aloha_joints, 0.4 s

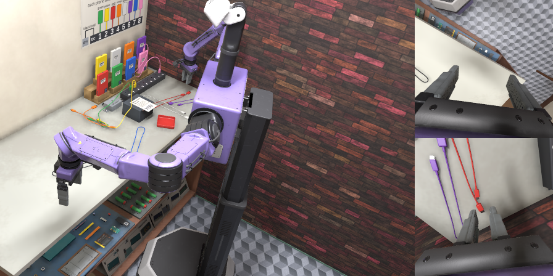R joints 6 122 118 100 -54 -39 119, 259 -673 96, 2 -17 -99, 79 -61 12, 25. L joints 148 76 24 108 -53 -93 51, 450 421 199, 0 0 -100, 0 100 0, 94. Torso joints 823. Base. Camera 32 1331 1215, 1 -80 -59, -97 -15 18
[2.581, 1.321, 0.415, 1.880, -0.932, -1.620, 0.894, 1.00, 0.099, 2.125, 2.061, 1.737, -0.943, -0.685, 2.077, 0.27, 0.823, 0.000, 0.000, 0.000]

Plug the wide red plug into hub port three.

[2.581, 1.323, 0.414, 1.878, -0.931, -1.622, 0.892, 1.00, -0.022, 1.996, 2.146, 1.607, -1.009, -0.815, 2.100, 0.27, 0.823, 0.000, 0.000, -0.001]
